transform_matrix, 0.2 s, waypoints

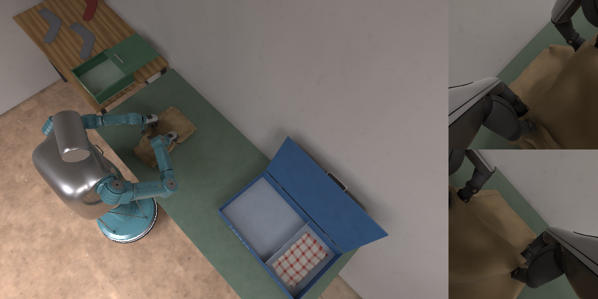R 520 -70 54, 3 0 -100, 99 12 3, 5, tips 15 34 124, 21 52 126, 4 55 124. L 517 98 54, 3 0 -100, -100 8 -3, 2, tips 14 -30 124, 21 -47 125, 6 -48 125. Base. Camera 100 -840 1827, 32 25 -91, 70 -71 4
right matrix: -0.124 0.992 0.026 0.520 0.992 0.124 0.003 -0.070 0.000 0.027 -1.000 0.054; gripper: 0.005; thumb: 0.015 0.034 0.124; index: 0.021 0.052 0.126; middle: 0.004 0.055 0.124
left matrix: -0.084 -0.996 0.027 0.517 -0.996 0.084 -0.001 0.098 -0.002 -0.027 -1.000 0.054; gripper: 0.002; thumb: 0.014 -0.030 0.124; index: 0.021 -0.047 0.125; middle: 0.006 -0.048 0.125
base: 0.000 0.000 0.000

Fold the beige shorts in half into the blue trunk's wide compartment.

right matrix: -0.125 0.992 0.014 0.521 0.992 0.125 0.005 -0.071 0.003 0.014 -1.000 0.091; gripper: 0.000; thumb: 0.019 0.066 0.110; index: 0.019 0.028 0.114; middle: 0.004 0.047 0.120
left matrix: -0.085 -0.996 0.017 0.517 -0.996 0.085 -0.005 0.099 0.003 -0.018 -1.000 0.090; gripper: 0.000; thumb: 0.019 -0.064 0.110; index: 0.019 -0.026 0.114; middle: 0.005 -0.039 0.119
base: 0.000 0.000 0.001
